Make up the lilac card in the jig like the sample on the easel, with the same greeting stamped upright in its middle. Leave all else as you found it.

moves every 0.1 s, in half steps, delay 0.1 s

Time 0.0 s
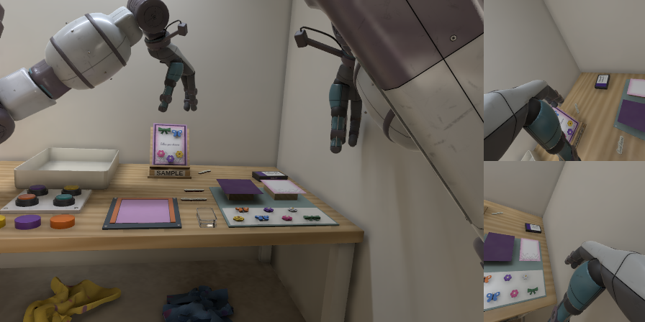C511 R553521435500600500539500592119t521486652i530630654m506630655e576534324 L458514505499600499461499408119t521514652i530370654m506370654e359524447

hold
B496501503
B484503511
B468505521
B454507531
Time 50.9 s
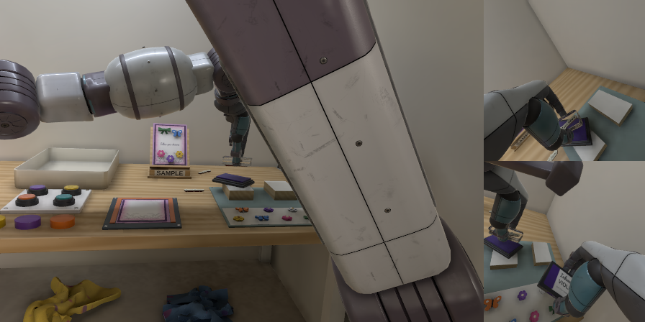C511 R539540452500600500546500589060t521517653i529597655m506597655e543541329 L501544487500600500487500401016t523467653i524417655m509444579e390512422

L494524502500530500500
L493534505500536500500
L495534504502534499500
L497532503500522500500
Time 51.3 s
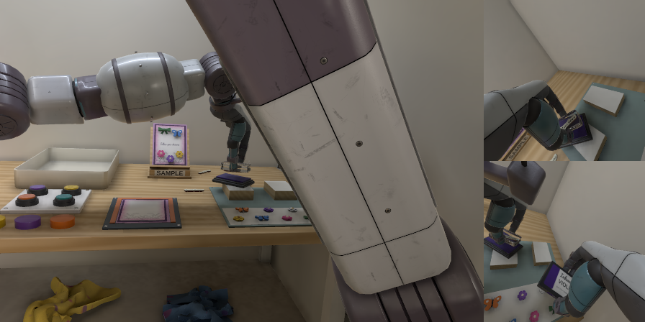C511 R539540452499600500546500589060t521517653i529597655m506597655e543541329 L501549488500600500469500405016t523467653i524417655m509444579e385513422

L498526501499510498500e487502498
L500514500
hold
hold
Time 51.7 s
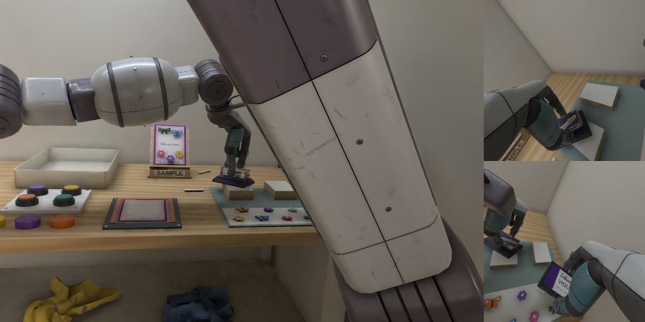C511 R539540451500600500546500589060t521517653i529597655m506597655e543541329 L500552488501600501462501408016t523467653i524417655m509444579e382513421

hold
hold
L497486497
L490464489
L466458465500492500500
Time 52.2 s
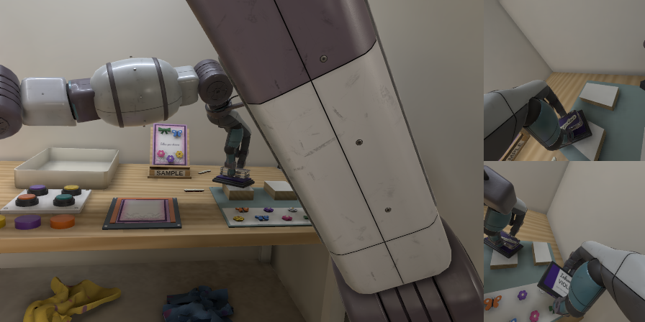C511 R539540451499600500546500589060t521517653i529597655m506597655e543541329 L500552488501600500462501408016t523467653i524417655m509444579e382514422

L436472436500484500500
L416488416498480501500e426530478
L410492409499478503500e423530475
L410500409499478503500e427532469
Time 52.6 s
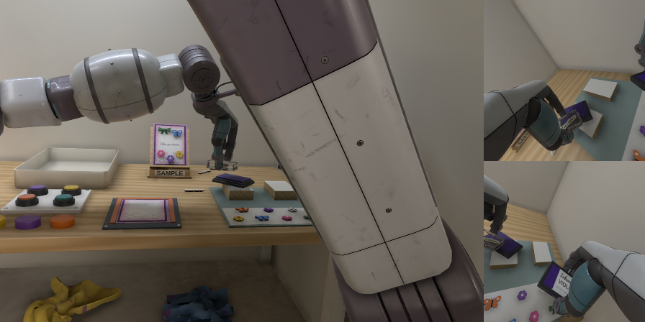C511 R539540451499600500546500589060t521517653i529597655m506597655e543541329 L487545475501600501472501404016t523467653i524417655m509444579e368518418

L411510407499478503500e430536459
L410518409498478501500e431534457
L412522409498478501500e432532454
L413530412497478503500e435532451
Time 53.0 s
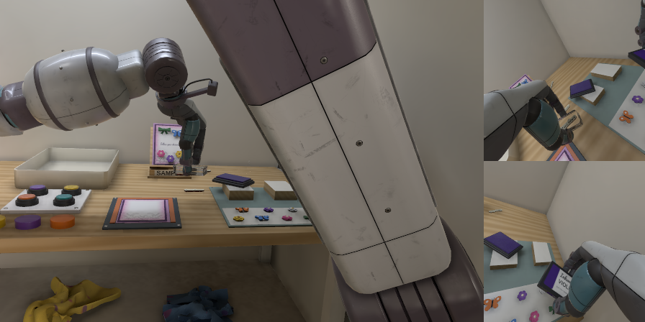C511 R539540452499600500546500589060t521517653i529597655m506597655e543542329 L469547456502600501486502401016t523467653i524417655m509444579e352526409

L419528419497480503500e444528450
L436524436499484503500e453522459
L455518452499488503500e468514471
L476510475
